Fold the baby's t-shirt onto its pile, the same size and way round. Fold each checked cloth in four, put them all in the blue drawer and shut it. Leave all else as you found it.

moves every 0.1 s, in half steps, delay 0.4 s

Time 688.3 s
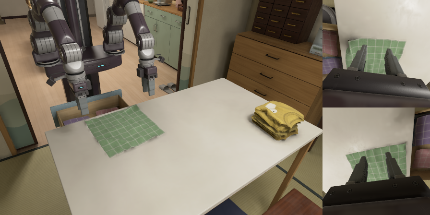C534 R426628431507599488448514584044e386537486 L489629473507599488553486416044e458536532

B540498501
R504506494502500502500 B548498501
B553497501
B551497501
B546498501
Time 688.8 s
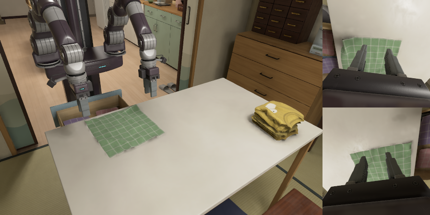C534 R430628425507599487448515584044e389538481 L493628466507599488553486416044e461536526

B536499500
B524499500
hold
hold
hold
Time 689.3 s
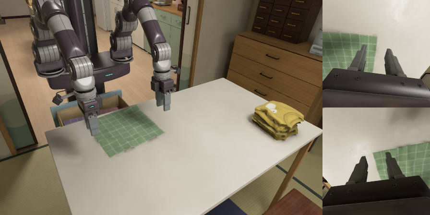C534 R444629400507599489447513584044e402538457 L507629442507599488553487416044e474535503

hold
hold
hold
hold
hold
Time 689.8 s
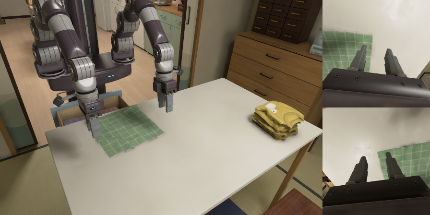C534 R446628398507599488447514584044e405537453 L508628440507599488553486416044e477535499

hold
hold
R500502508500504500500 L496502500500494500500
R500504516500510500500 L492504498500488500500
R498506524502516500500 L486506498502484500500
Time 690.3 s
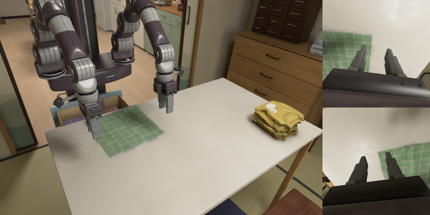C534 R446629397507599488447514584044e405538452 L508629439507599488553486416044e477535498

R498508532502520502500 L482508496502478502500
R500514540502526502500 L478512494500472502500
R500516546502530502500 L476516494500466502500
R499514550502532500500 L474518494502464502500
R499516550504532500500 L474516492502466502500
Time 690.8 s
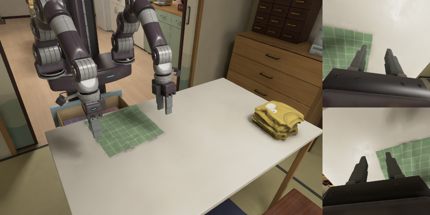C534 R446630401506599489455513588044e406537454 L506630439508599490561487422044e476536497

R499516550504532500500 L474516492502466504500
R499516550504532502500 L474516492500464504500
R501516550502532502500 L474518492500464504500
R501516550502532500500 L474516492500464502500
R500516548504532500500 L474516494500464502500
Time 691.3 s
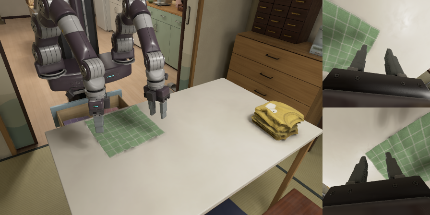C534 R447635414502599490482510598044e408535459 L500635436509599494583490445044e474539493

R499516550504532500500 L472516492500464504500
R499516550504532498500 L472516492500464504500
R501516550504532498500 L474516492500466504500
R502516548502530500500 L474518492500466504500
R501516550502532500500 L474516492500464504500
